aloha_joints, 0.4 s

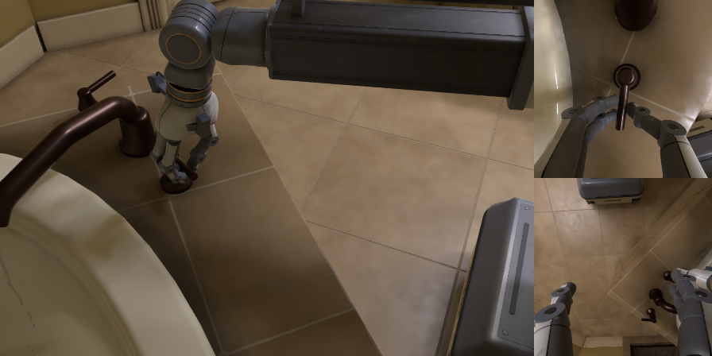R joints -21 111 276 0 -111 -69, 656 65 878, 0 0 -100, 0 100 0, 126, tips 0 -75 146, 12 74 147, -12 74 147. L joints 13 89 247 3 -79 52, 747 313 619, 19 -1 -98, -42 -91 -7, 7, tips 0 11 145, 12 -12 147, -12 -13 147. Torso joints 364. Camera 362 824 1215, 31 -64 -71, -91 -41 -3
[0.219, 1.552, 0.247, 0.050, -1.370, 0.907, 0.05, 0.000, 0.011, 0.145, 0.012, -0.012, 0.147, -0.012, -0.013, 0.147, -0.370, 1.939, 0.276, -0.001, -1.939, -1.200, 1.00, 0.000, -0.075, 0.146, 0.012, 0.074, 0.147, -0.012, 0.074, 0.147, 0.364]

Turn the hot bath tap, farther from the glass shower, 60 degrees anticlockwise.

[0.177, 1.554, 0.239, -0.019, -1.368, 1.252, 0.00, 0.000, -0.003, 0.138, 0.012, 0.002, 0.141, -0.012, 0.001, 0.142, -0.370, 1.939, 0.276, 0.000, -1.939, -1.200, 1.00, 0.000, -0.075, 0.146, 0.012, 0.074, 0.147, -0.012, 0.074, 0.147, 0.364]
